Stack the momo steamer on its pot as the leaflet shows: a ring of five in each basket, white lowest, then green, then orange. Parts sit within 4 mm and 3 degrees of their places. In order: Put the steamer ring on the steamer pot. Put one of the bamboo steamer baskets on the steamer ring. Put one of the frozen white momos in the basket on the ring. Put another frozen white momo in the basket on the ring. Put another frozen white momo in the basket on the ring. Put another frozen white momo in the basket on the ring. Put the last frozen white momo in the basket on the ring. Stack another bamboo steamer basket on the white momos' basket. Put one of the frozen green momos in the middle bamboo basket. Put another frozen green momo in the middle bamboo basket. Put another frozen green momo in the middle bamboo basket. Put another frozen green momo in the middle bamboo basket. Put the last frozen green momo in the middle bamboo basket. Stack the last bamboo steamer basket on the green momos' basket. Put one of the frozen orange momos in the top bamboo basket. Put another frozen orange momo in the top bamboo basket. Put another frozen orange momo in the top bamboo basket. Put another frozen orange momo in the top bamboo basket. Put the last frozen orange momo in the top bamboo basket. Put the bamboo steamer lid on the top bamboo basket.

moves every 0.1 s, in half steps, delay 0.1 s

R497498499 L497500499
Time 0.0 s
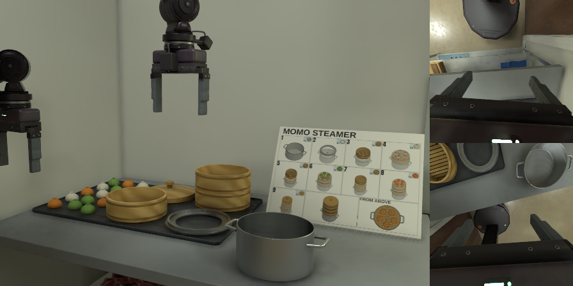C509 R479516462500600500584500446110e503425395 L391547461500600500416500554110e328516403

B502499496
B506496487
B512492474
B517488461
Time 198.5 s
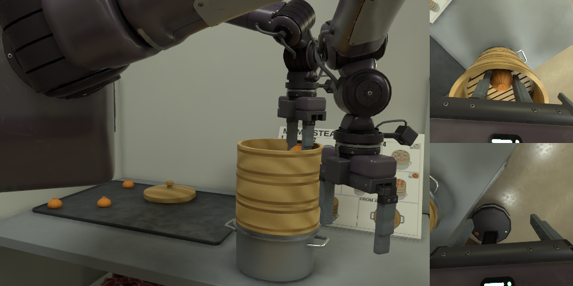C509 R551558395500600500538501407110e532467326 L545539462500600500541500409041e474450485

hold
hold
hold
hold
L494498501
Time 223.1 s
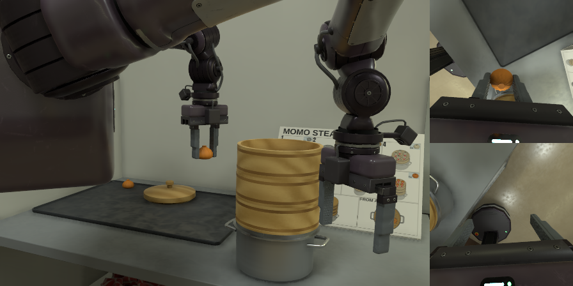C509 R551557395500600500538500407110e532467326 L495542491500600500582500557041e429459518

L555430440499492498500e552410439
L557440437499492498500e559432440
L565452433500492500500e571456446
L573464431500492500500e580474445
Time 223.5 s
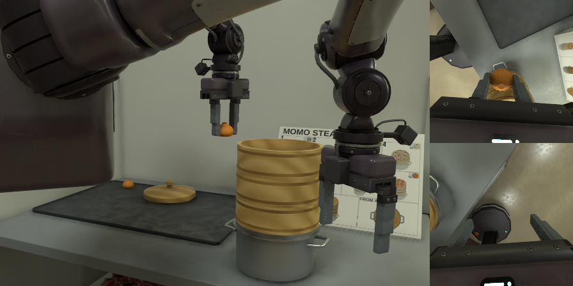C509 R551557395500600500538500407110e532467326 L510526476500600501578500562041e442443505

L576478429499494498500e583484442
L578490428499494498500e582492440
L577496431499494498500e583500435
L577500431499494498500e579506430
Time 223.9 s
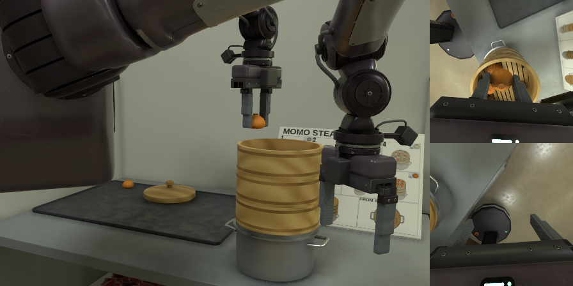C509 R551558395500600500538500407110e532467326 L528523460500600500575500566041e460440491

L571508437
L559520445500498500500
L536540466
L514560488
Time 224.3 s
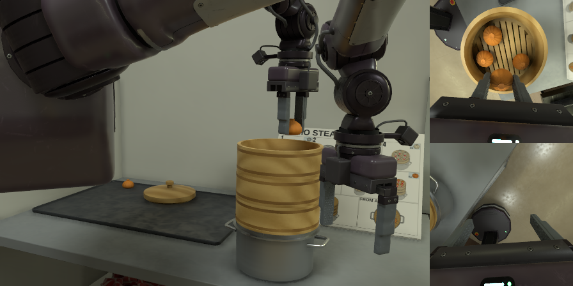C509 R551558394500600500538500407110e532467326 L540527448499600500574500567041e473444479

L501560502
L496550505
L496528500499500498500
hold
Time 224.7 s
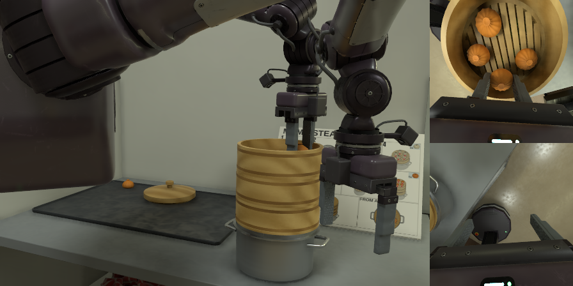C509 R551558395500600500538500407110e532467326 L541539448499600500574500568041e476450481

L496498500
hold
hold
hold
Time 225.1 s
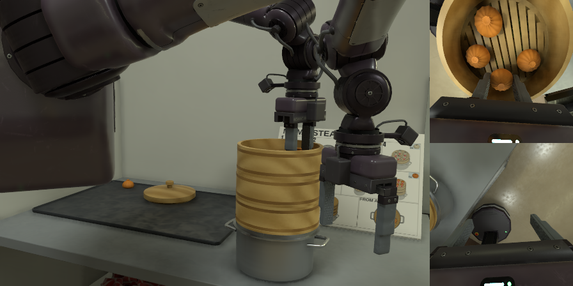C509 R551558394500600500538501407110e532467326 L541539448500600500574500568041e476450481

hold
L496498505
hold
hold
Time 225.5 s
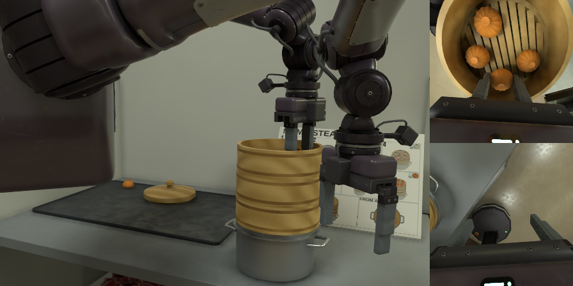C509 R551558395499600500538501407110e532467326 L541539448500600500574500568041e476450482

hold
L496508502
L497518499
L497518499e508506494
